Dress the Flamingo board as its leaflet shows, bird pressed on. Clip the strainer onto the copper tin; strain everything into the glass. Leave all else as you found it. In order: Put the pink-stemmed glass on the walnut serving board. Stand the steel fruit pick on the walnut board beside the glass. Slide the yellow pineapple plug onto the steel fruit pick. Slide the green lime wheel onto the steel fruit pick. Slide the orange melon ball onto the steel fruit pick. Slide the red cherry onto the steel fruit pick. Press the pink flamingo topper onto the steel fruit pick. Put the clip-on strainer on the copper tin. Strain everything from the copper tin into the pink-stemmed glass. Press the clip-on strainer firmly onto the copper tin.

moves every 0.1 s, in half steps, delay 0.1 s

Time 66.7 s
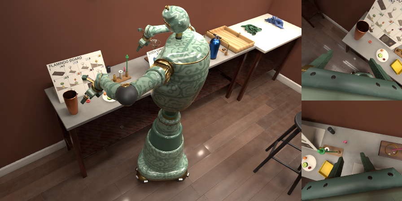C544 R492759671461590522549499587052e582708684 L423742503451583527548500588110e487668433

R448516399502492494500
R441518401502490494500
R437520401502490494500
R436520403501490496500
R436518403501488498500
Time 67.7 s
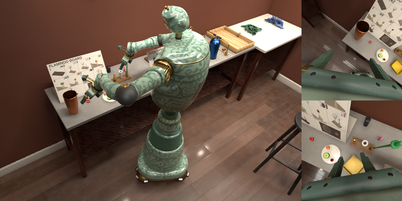C544 R460770621463591518531494595052e535729661 L423742503451583527548500588110e487668433

R445548407497480507500
R452560411497478507500
R457570415496478509500
R463580422496478511500
R469586429495476513500
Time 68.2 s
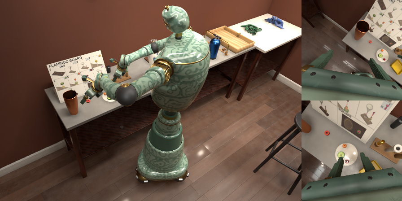C544 R446785597456589509514497599052e524735644 L423742503451583527548500588110e487668433

R478588440496478511500
R484582451496480511500
R491560467496486509500
R496536483498492506500
R498518493499496504500
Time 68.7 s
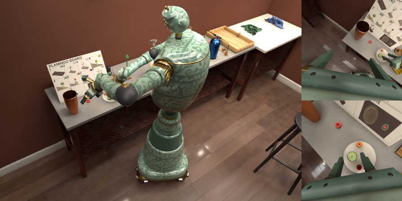C544 R441804584448585499498500600052e523741632 L423742503451583527548500588110e487668433

R499510497
hold
hold
R502500501
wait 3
R496510500
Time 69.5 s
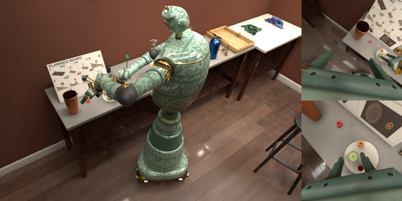C544 R441806583447585498497500600052e523742631 L423742503451583527548500588110e487668433

R490522503500498500500
R489536502
R489542500
R496538500
R498528499
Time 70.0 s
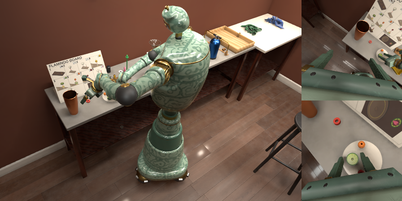C544 R439814584447585498496500600052e522742627 L423742503451583527548500588110e487668433

R502516501
hold
hold
hold
R500500500500500500460
R500500500500500500460
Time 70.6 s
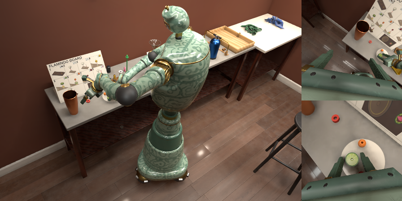C544 R439817584447585498496500600052e522743624 L423742503451583527548500588110e487668433

R500498500500500500460
hold
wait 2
R502488501
R504472501
R509446510
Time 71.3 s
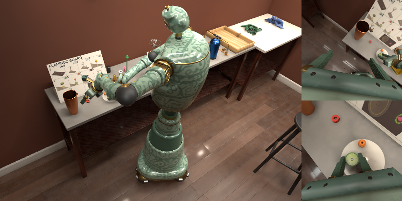C544 R439816584447585498496500600039e522743625 L423742503451583527548500588110e487668433

R516424521501498498500
R526408533501496496500
R535404543501496496500
R540402547501496496500
R542404548501498496500
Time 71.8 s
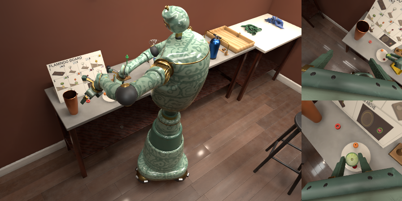C544 R444797590448585497494499600039e525739640 L423742503451583527548500588110e487668433

R548406544
R556408538e529472560
R563412537500502500500
R568416536
R564424541500504500500
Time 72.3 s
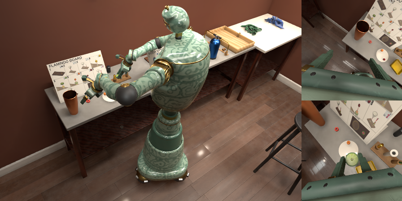C544 R457772600448585497493499600039e532731657 L423742503451583527548500588110e487668433

R555434542497504501500
R539452534497504501500
R524470522
R511486511
hold
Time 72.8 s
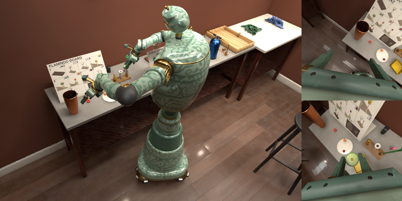C544 R469758609447585498496500600039e540723668 L423742503451583527548500588110e487668433

hold
hold
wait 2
B498498501
B495493503
B491487505
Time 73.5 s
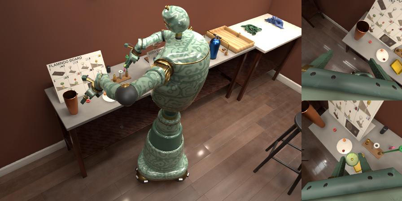C544 R470757610447585498496500600039e540723669 L423742503451583527548500588110e487668433

R506498502 B487481507
B484476509
B480472511
B477467513
B475464514
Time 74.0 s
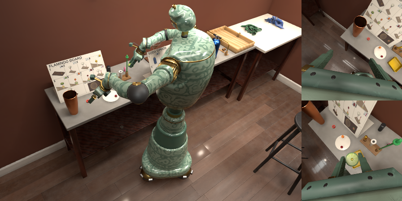C544 R479757614447585496493500600039e548723675 L435742506451583525546500589110e501668438

B473461515
B471458516
B470456517
B470456517
B470456517
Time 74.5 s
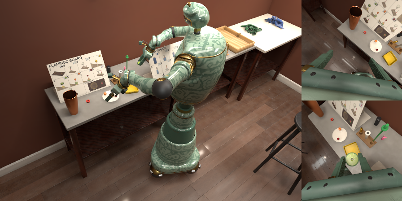C544 R497757622447585493488500599039e562723687 L459742512449583523541500591110e528668448

B470456517
B472458516
B473460515
B475464514
B477468512
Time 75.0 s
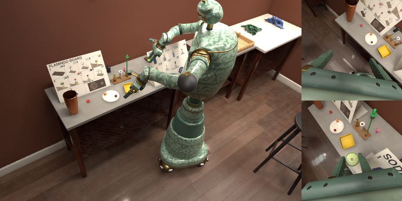C544 R515757633448585490482500598039e576723701 L484742521448583520535500594110e557668460

B480471511
B484476509
B487481507
B491487505
B495493503
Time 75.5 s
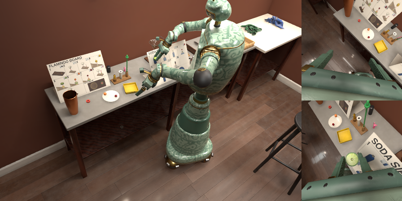C544 R527757640448585488478500598039e585723711 L500742527447583518532500595110e575668469

hold
hold
hold
hold
hold
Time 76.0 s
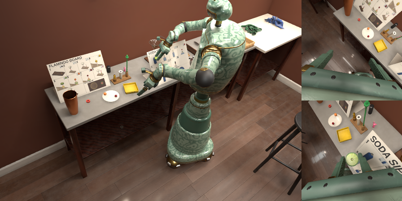C544 R528757641448585488478500597039e586723712 L502742528447583517531500595110e577668470

R502494511500502500500
R503486525500504500500
R507474550500510500500
R511462573501514498500
R513456590503516499500
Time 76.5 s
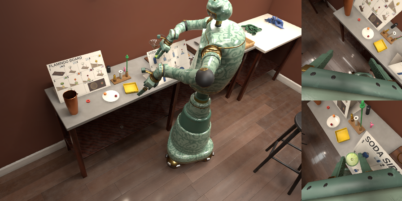C544 R529754646448585490481500598039e589720716 L502742528447583517532500595110e577668470

R514456599503518499500
R518466605503520499500
R520476612503522499500
R521494613501520498500
R524510612501520498500
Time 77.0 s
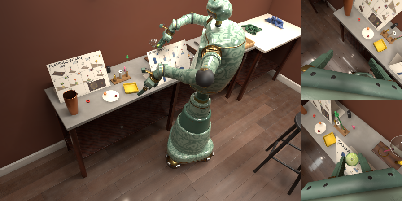C544 R533745671447585500497499600039e605709729 L502742528447583517532500595110e577668470

R524526607502520501500
R525540604502518501500
R526550600500516500500
R528554596500516500500
R529556594500516500500
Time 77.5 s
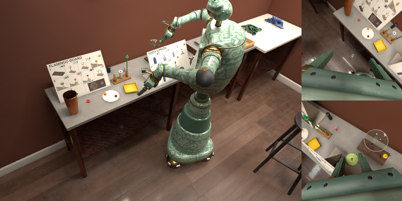C544 R539753699449585509514498599039e627702736 L502742528447583517532500595110e577668470

R531558593500516500500
R533558594499514502500
R532558591499514502500
R534558592499514502500
R534558590500514500500
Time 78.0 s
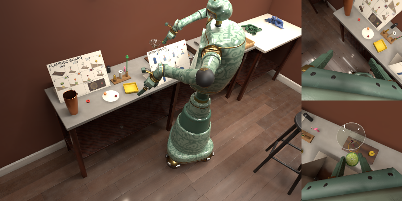C544 R547768724450585515527499596039e639696736 L502742528447583517532500595110e577668470

R533554583500512500500
R529548571499512502500
R521534551
R512518530500504500500
R507508515
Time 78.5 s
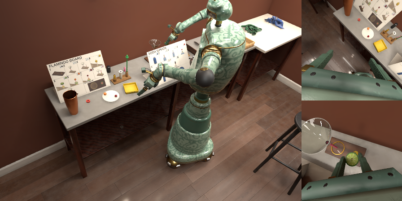C544 R554781743451585519536500593039e642695736 L502742528447583517532500595110e577668470

R504504506500502500500
hold
hold
hold
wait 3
R490504505
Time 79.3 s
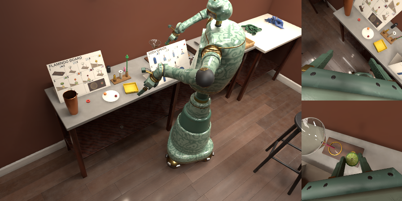C544 R555782745451585520537500593039e642695736 L502742528447583517532500595110e577668470

R478508507
R474508507
R476508508
R485508505
R495510502
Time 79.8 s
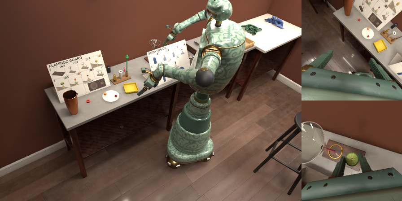C544 R550784747451585520538500593039e639699736 L502742528447583517531500595110e577668470

R500516500
R502522501
R502532501
R501544498
R501550498
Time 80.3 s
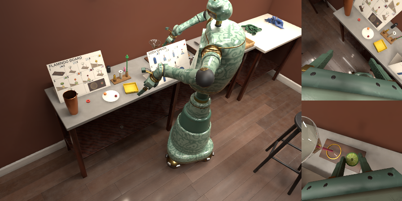C544 R550790747451585520538500593039e637703735 L502742528447583517532500595110e577668470

R500548500
R502536501
R503524499
hold
R500502500
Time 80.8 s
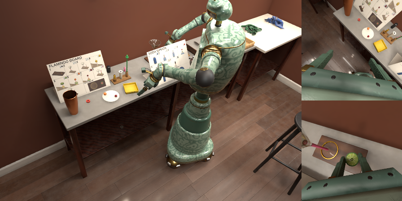C544 R550800747451585520538500593039e634709734 L502742528447583517532500595110e577668470

hold
hold
R500502500500500500515
R500502500500500500511
hold
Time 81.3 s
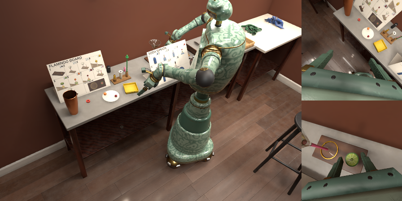C544 R550800747451585520538500593054e634709734 L502742528447583517531500595110e577668470

R500498500
hold
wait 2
R500486500
R500470500
R500444500
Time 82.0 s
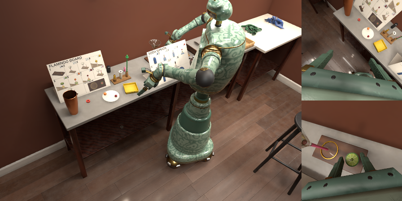C544 R550800747451585520538500593050e634709734 L502742528447583517531500595110e577668470

R502420494
R505404481501502503500
R506402462500502504500
R497410439500502504500
R484422423500500504500
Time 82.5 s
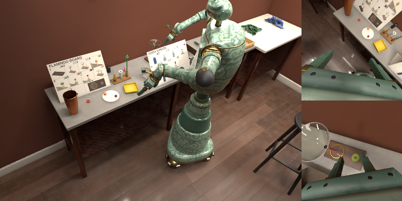C544 R551779743450584521538500592050e641697736 L502742528447583517531500595110e577668470

R461438417499494502500
R443448419498486499500
R441456420500482496500
R448458429500480496500
R465466446500484496500
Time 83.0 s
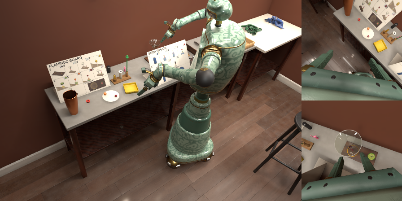C544 R541764723448584517532500595050e636699736 L502742528447583517531500595110e577668470

R482478468499490497500
R493490485
R498496495
hold
hold
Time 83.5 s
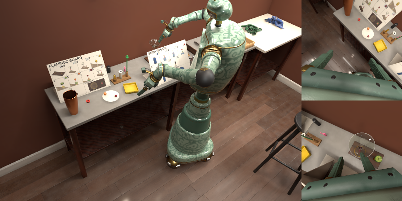C544 R536758715448585513524500597050e630702736 L502742528447583517531500595110e577668470

B501501500
B504505498
B508512495
B513519493
B518525491
B522530489
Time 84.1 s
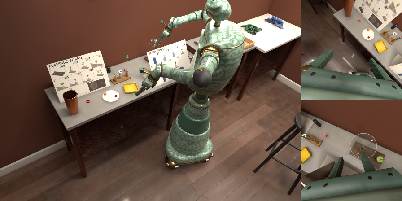C544 R533759713448585513525500597050e628702732 L497742526447583518533501595110e571668467

B525534487
B529539485
B531543484
B532545483
B534547482
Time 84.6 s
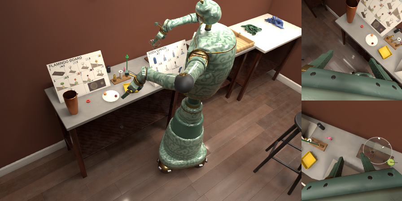C544 R521759703449585516530500596050e617702717 L476742518448583520537500593110e548668456

B534546483
B534546483
B533545483
B532543484
B529540485
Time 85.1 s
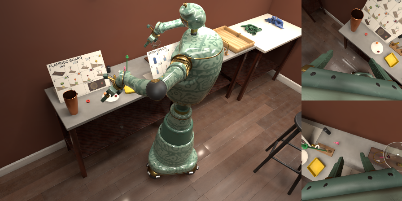C544 R505759690450585519536500593050e601702699 L448742508450583524543500590110e516668442

B526535487
B522531488
B519526490
B514520492
B510513495
